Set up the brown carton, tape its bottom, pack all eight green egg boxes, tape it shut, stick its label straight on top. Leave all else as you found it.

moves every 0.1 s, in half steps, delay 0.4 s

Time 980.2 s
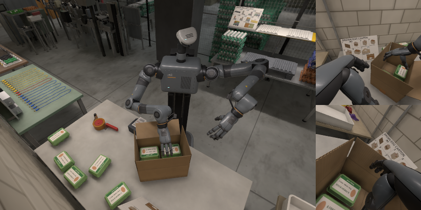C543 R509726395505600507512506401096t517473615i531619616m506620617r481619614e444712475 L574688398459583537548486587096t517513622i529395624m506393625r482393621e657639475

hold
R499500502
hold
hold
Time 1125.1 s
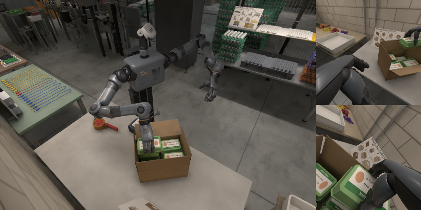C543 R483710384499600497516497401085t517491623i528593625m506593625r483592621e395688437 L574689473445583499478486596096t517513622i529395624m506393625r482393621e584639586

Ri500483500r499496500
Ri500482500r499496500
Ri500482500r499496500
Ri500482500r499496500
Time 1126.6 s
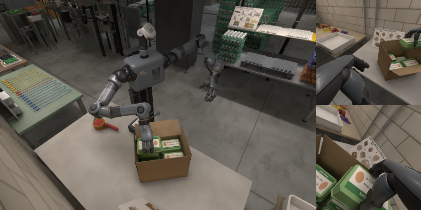C543 R482711385500600496514496401085t517491623i528593625m506593625r483592621e394689438 L574689473445583499478486596096t517513622i529395624m506393625r482393621e584639586

Ri500483500r499496500
Ri500482500r498496500
Ri500482500r498496500
Ri500482500r498496500
Ri500483500r498496500
Ri500483500r498496500
Rt501529504i500482500r498496500
Ri500482500r498496500
Ri500483500r498496500
Ri501483500r498496500
Ri501483500r498496500
Ri501483500r498496500
Ri501483500r498496500
Ri501482500r498496500
Ri501482500r498496500
Ri501483500r498496500
Ri501483500r498496501
Ri501483500r498496501
Ri501482500r498496500
Rt501530504i501482500r498497500
Ri501482500r498497500
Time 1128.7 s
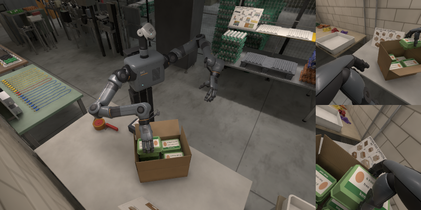C543 R482711385500600496514496401085t517491623i528593625m506593625r483592621e394689438 L574689473445583499478486596096t517513622i529395624m506393625r482393621e584639586

Rt500529504i501482500r498496500
Ri501482500r498496500
Ri501482500r498496500
Ri501483500r498496500
Ri501483500r498496500
Rt501529504i501482500r498496500
Ri501482500r498496500
Ri501483500r498496500
Ri501483500r498496500
Ri501482500r498496500
Ri501482500r498496500
Ri501482500r498496500
Ri501483500r498496500
Ri501483500r498496500
Ri501482500r498496500
Ri501482500r498496501
Ri501482500r498496501
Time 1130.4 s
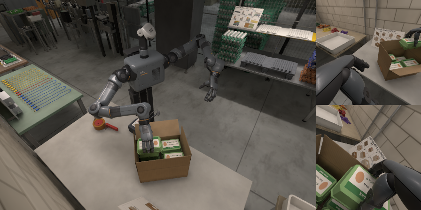C543 R482711385500600496514496401085t517491623i528593625m506593625r483592621e394689438 L574689473445583499478486596096t517513622i529395624m506393625r482393621e584639586

Ri501483500r498496500
Ri501482500r498497500
Ri501482500r498497500
Ri501482500r498496500
Ri501482500r498496500
Ri501482500r498496500
Ri501482500r498496500
Ri501482500r498496500
Ri501482500r498496500
Ri501482500r498496500
Ri501482500r498496500
Ri501482500r498496500
Ri501482500r498496500
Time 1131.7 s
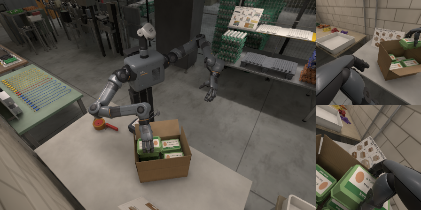C543 R482711385500600496514496401085t517491623i528593625m506593625r483592621e394689438 L574689473445583499478486596096t517513622i529395624m506393625r482393621e584639586

R499500502i501482500r497496500
R497528498i501482500r497496500
R493560492t501528504i501482500m499488499r497496500
R492576491t501529504i501482500m499488499r497496501
R491578488i501482500m499488499r497496501e490518517
R492582481i501482500m499488499r497496500e494518515
R491584476i501482500m499488499r497497500e499522514
R493578482i501482500m499488499r497497500e502524514
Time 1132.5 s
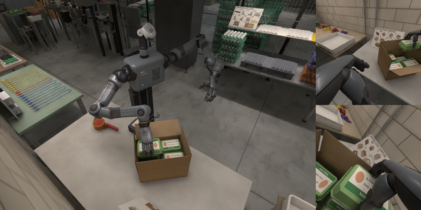C543 R481720383500600496514496401085t517491623i528593625m506593625r483592621e393693441 L574689473445583499478486596096t517513622i529395624m506393625r482393621e584639586

R498570493i501482500m499488499r497496500e503522512
R500566500i501482500m499488499r497496500e504522511
R500564500i501482500m499488499r497496500e506522512
R500554497i501482500m499488499r497496500e507518510
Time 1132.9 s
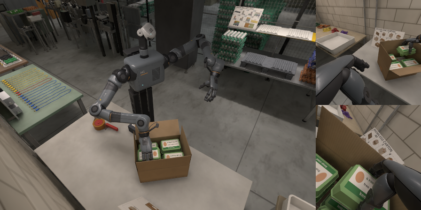C543 R480736380500600497514497401085t517491623i528593625m506593625r483592621e392696443 L574689473445583499477486596096t517513622i529395624m506393625r482393621e584639586

R498544496t501528504i501482500m499488499r497496500e505512506
R498530496i501482500m499488499r497496500
R499518494t500522503i501486500m499490499r498497500
R499506494503498500500t500508502i501495500m500496500r499499500
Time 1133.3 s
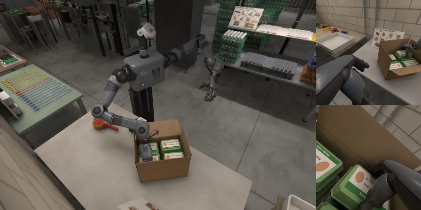C543 R479751379501600496514496401085t517491623i528593625m506593625r483592621e394701446 L574688473445583499478486596096t517513622i529395624m506393625r482393621e584639586

Rt500499500i500501500m500501500r500501500
Ri500502500m500502500r500502500
Rt500499499i500502500m500502499r500502500
Ri500501500m500502499r500502500
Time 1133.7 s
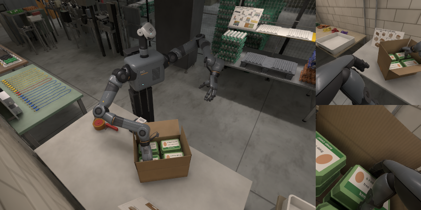C543 R479757380501600495513495401085t517491623i528592625m506592625r483591621e394703447 L574688474445583499478486596096t517513622i529395624m506393625r482393621e584639586

Rt500498499i500501500
Rm500502499
hold
Rm500503499
